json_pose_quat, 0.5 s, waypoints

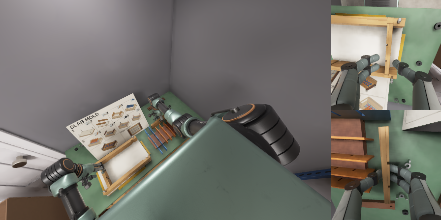R 520 -314 895, -14 -2 -99, 99 10 -14, 9, tips 0 -13 143, 12 13 145, -12 13 146. L 412 190 985, 0 -13 -99, -2 99 -13, 28, tips 0 23 145, 12 -22 146, -12 -22 146. Base. Camera 111 -47 1686, 46 -38 -80, -63 -77 0
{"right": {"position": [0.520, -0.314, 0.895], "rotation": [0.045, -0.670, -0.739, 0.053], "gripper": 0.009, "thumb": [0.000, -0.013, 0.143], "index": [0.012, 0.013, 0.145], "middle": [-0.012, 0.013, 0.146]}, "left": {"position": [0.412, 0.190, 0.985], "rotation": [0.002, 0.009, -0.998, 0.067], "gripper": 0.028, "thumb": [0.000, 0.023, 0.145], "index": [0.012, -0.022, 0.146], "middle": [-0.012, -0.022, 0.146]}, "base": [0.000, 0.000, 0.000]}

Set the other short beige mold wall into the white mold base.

{"right": {"position": [0.520, -0.314, 0.945], "rotation": [0.047, -0.670, -0.739, 0.052], "gripper": 0.000, "thumb": [0.000, 0.004, 0.135], "index": [0.012, -0.003, 0.139], "middle": [-0.012, -0.002, 0.139]}, "left": {"position": [0.393, 0.231, 1.015], "gripper": 0.027}, "base": [0.000, 0.000, -0.001]}
